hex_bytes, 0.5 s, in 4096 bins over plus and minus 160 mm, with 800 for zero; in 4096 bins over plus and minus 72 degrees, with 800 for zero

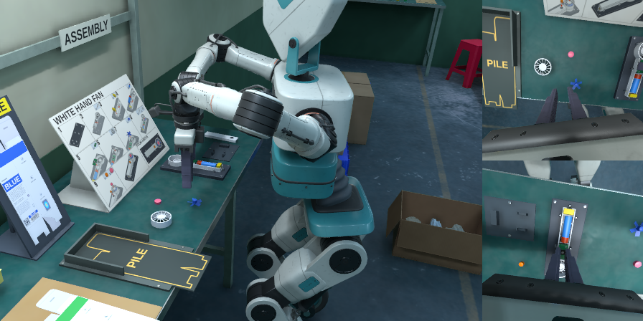R -140 713 1355, 0 100 0, -27 0 -96, 11. L -122 649 1094, 0 100 0, 2 0 100, 26. Base. Camera 755, 2 47 88, 100 -4 0

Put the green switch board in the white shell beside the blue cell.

8018007DC8007FC802CBB800800800800800800CC8800800800
